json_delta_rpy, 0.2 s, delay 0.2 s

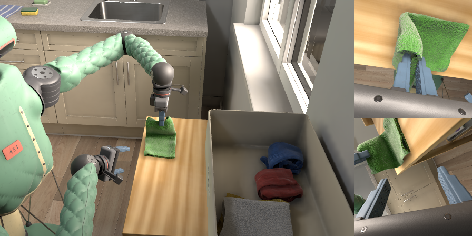R 434 164 58, 21 86 -47, -11 -46 -88, 74. L 506 384 99, 2 -7 -100, 24 -97 8, 10. Camera 897 -751 933, -23 79 -56, 96 29 3

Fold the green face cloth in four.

{"right": {"position": {"x": 0.0, "y": -0.1, "z": 0.0}}, "left": {"position": {"x": 4.6, "y": -17.9, "z": -11.8}, "rotation": {"roll": 0.0, "pitch": 0.1, "yaw": -0.2}, "grip": 0.05}}
